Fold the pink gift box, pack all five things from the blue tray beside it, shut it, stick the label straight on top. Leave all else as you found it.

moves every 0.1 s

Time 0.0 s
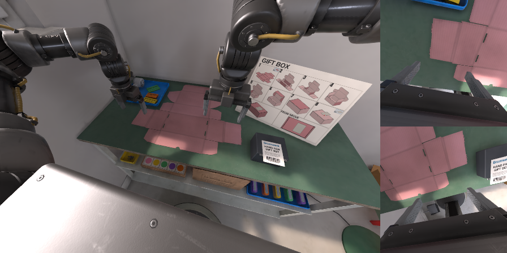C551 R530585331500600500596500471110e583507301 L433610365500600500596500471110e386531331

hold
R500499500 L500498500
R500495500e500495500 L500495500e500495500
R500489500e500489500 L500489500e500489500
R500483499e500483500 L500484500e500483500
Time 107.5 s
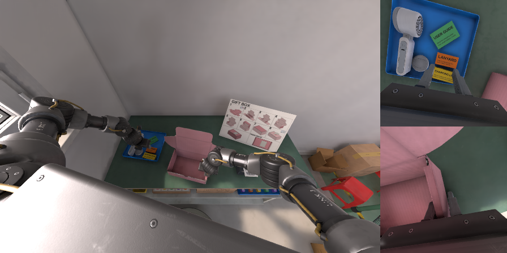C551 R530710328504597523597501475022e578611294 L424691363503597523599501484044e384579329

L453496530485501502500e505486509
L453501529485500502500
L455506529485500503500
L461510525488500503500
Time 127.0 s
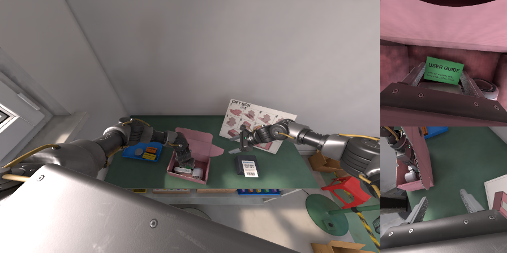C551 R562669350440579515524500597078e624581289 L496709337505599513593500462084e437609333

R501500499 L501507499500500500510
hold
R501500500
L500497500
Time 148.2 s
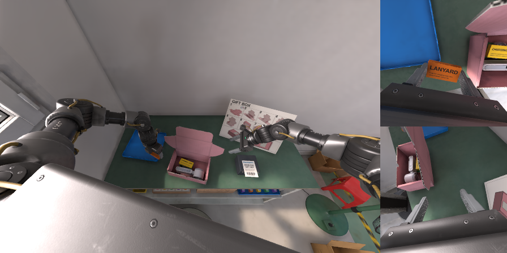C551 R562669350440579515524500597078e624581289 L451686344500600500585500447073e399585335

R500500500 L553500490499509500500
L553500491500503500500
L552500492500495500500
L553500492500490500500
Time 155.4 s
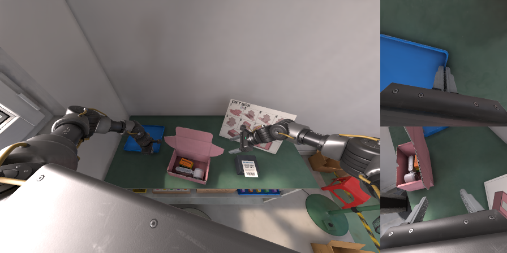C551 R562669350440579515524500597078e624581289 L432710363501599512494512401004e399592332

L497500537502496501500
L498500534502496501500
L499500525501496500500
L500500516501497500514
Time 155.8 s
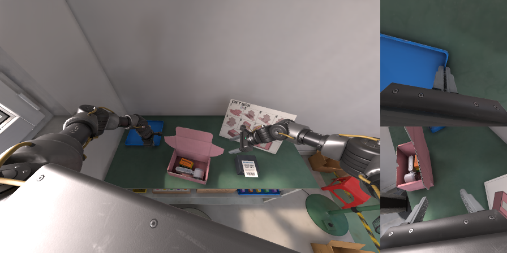C551 R562669350440579515524500597078e624581289 L431709376501599513500513401004e407594335

L499500508501498501512
hold
hold
L500498499501500500500
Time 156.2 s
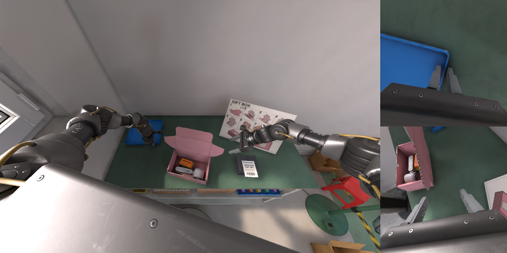C551 R562669350440579515524500597078e624581289 L431709379500599513501513401016e408594335

L499487498
L500476498500501499540
L502470500498503494540
L506470502496505488540
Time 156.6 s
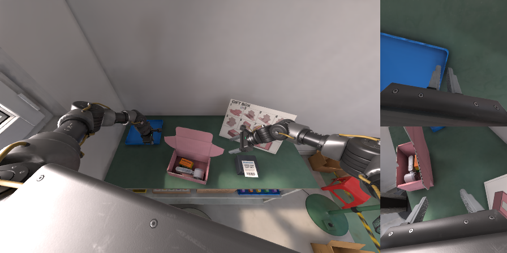C551 R562669350440579515524500597078e624581289 L432702378503599513500513401021e402589335

L509468502495506485540e481478500
R499500500 L514466502495507485540
L518465502495507485528
L521465501495507485500
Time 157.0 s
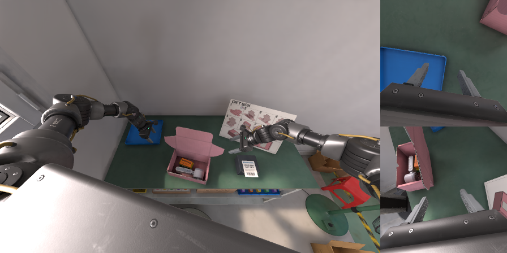C551 R562669350440579515524500597078e624581289 L437688379524597505493507401077e395580335

L524467499495507485500
L527469498495507484500
L529473496494507484500
L531475495494507484500
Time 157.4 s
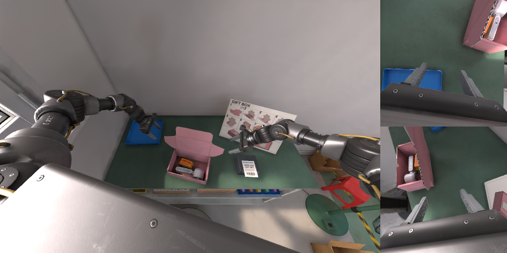C551 R562669350440579515524500597078e624581289 L448675378545589495484502401077e394576335

L528480495495507485500
L523485495495506486500
R501500500 L513492497497504491500
hold
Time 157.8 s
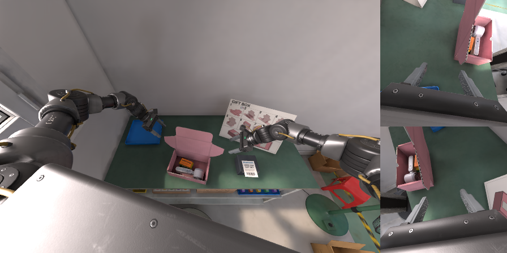C551 R562669350440579515524500597078e624581289 L457669376559579485476500403077e396577336

L501500500
hold
hold
R489499503 L508500495
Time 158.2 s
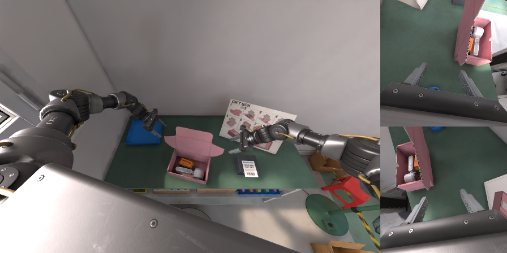C551 R562669350440579515524500597078e624581289 L457669376560579485476500403077e396577336

R479499507 L515500492
R479499507 L515500493
R486500504 L511500496
R494500500 L506500497
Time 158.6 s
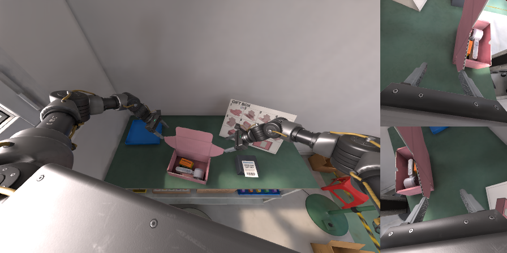C551 R556669352441579514524501597078e620582291 L462669374559579485476500403077e397578336

R494500499 L505500496
R494500496 L505501494
R492501493 L504501491
R490500489 L504501487
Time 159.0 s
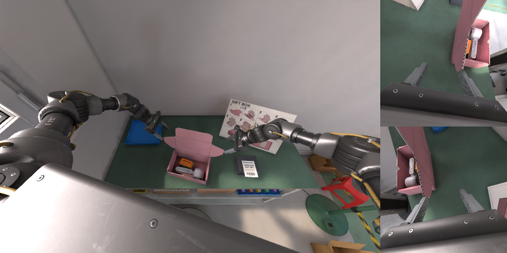C551 R555670349441580514523500597078e620582291 L461669372559580485475500403078e395578335

R487499485 L505500483
R485500481 L505500479
R484500479 L504499476e485499491
R480500482501500502500 L509500476499499498500e489500493
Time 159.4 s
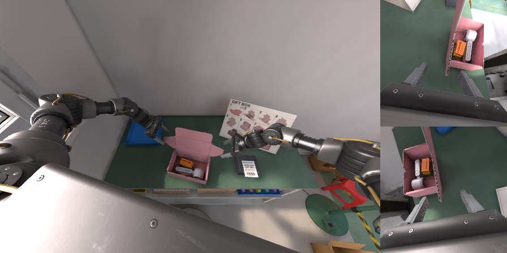C551 R549669343440579515524500597078e623584288 L464669364559579485476500403077e390578332

R477500487501500504500 L514501477499500496500
R474500494502500507500e496510498 L520501482498500493500
R472500499502500509500 L524500487498500491500
R473501503502500510500 L526500491497500490500
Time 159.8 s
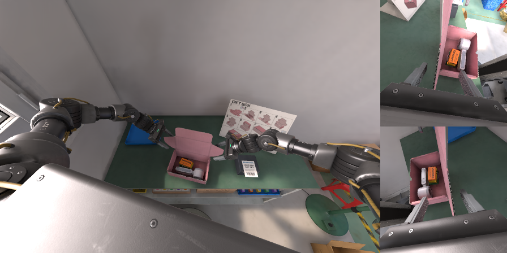C551 R537669340433572517524500597078e622588287 L473670356567572483476500403077e389581330

R474501507502500510500 L526501493497500490500
R475501507503500510500 L526501495498500490500
R477501508503500509484 L524501495498500491484
R480500506 L520500496499500494500
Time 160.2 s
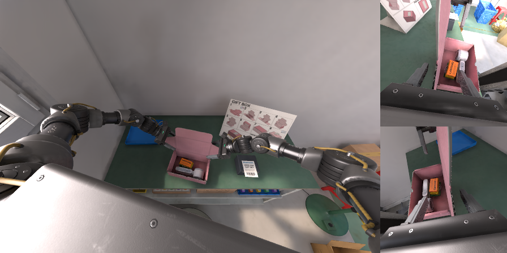C551 R527670343424562519524500597070e617595287 L483670354576562481476500403065e393587330

R484500504500500502464 L516500495499500498470
R491499503 L510500498
R496500502500500500471 L505500500500500500472
hold
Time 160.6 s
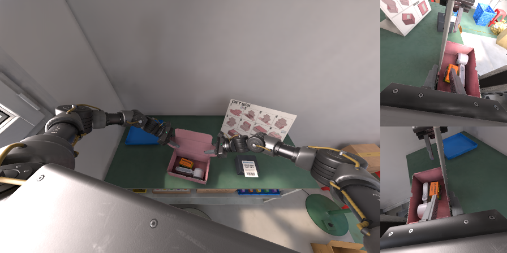C551 R524670344424562518524501597028e613596288 L486670353576562481476500403029e395589331

R500500501500500500472 L501499501500500500471
hold
R500500501 L500500501
hold
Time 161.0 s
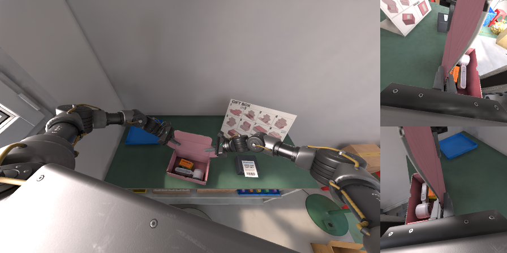C551 R524670344423562518524501597003e613596289 L487670354576562480476499403003e395589331

hold
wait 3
R499499501
hold
hold
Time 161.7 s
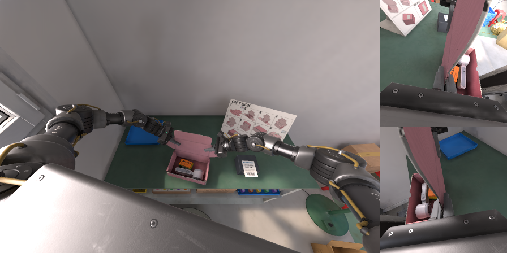C551 R524670345423562518524501597003e613596289 L486670354576562481476499403003e395589331

hold
L500500500501500500521
hold
hold
hold
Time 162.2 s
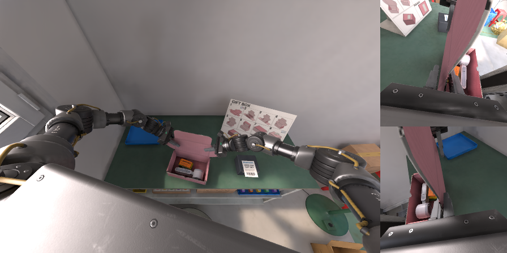C551 R524670345423562518524501597003e613596289 L486670354576562481476500403024e395589331

L497499500
L480498504500500501500
L461497510501500502500
L450497513501500503500
